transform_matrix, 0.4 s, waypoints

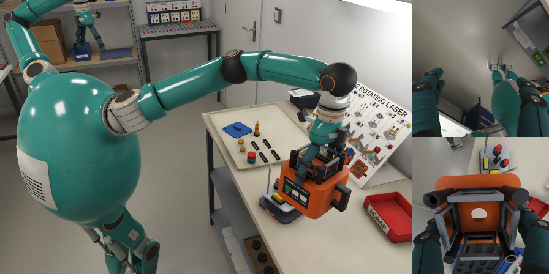R 143 -750 282, -1 0 -100, 95 -32 -1, 123, tips 0 -73 146, 12 67 147, -12 67 147. L 300 300 391, 0 0 -100, 0 -100 0, 126, tips 0 75 145, 12 -74 147, -12 -74 147. Base. Camera -486 -869 772, 67 49 -55, 57 -82 -3
right matrix: 0.321 0.947 -0.010 0.143 0.947 -0.321 0.003 -0.750 -0.001 -0.010 -1.000 0.282; gripper: 0.123; thumb: 0.000 -0.073 0.146; index: 0.012 0.067 0.147; middle: -0.012 0.067 0.147
left matrix: 1.000 0.000 -0.001 0.300 0.000 -1.000 -0.001 0.300 -0.001 0.001 -1.000 0.391; gripper: 0.126; thumb: 0.000 0.075 0.145; index: 0.012 -0.074 0.147; middle: -0.012 -0.074 0.147
base: 0.000 0.000 0.000

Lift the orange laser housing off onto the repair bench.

right matrix: 0.321 0.947 -0.010 0.095 0.947 -0.321 -0.001 -0.795 -0.004 -0.009 -1.000 0.277; gripper: 0.108; thumb: 0.000 -0.042 0.152; index: 0.012 0.045 0.150; middle: -0.012 0.042 0.150
